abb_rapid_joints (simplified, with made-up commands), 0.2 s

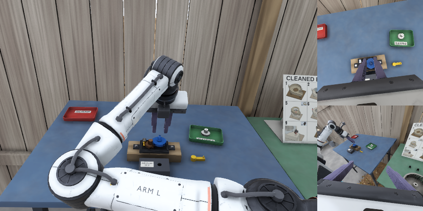R joints 70 40 -18 135 -80 89 45, 334 -54 247, 31 78 -54, 77 -54 -33, 128. L joints 97 102 -69 117 86 -95 -145, 368 525 108, 39 16 -91, 37 -93 0, 27. Torso joints 249. Camera -232 334 520, 84 28 -46, 34 -94 6
T_ROB_R: MoveAbsJ [70.4,40.2,-18.0,135.2,-79.7,88.7,45.3], v10, fine, tool0;
T_ROB_R: g_MoveTo 128.0;
T_ROB_L: MoveAbsJ [96.6,102.2,-69.4,117.4,86.4,-94.5,-144.8], v10, fine, tool0;
T_ROB_L: g_MoveTo 26.6;
Set_torso [248.7];

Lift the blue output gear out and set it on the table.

T_ROB_L: MoveAbsJ [96.7,102.5,-69.5,117.5,86.5,-94.2,-144.8], v10, fine, tool0;
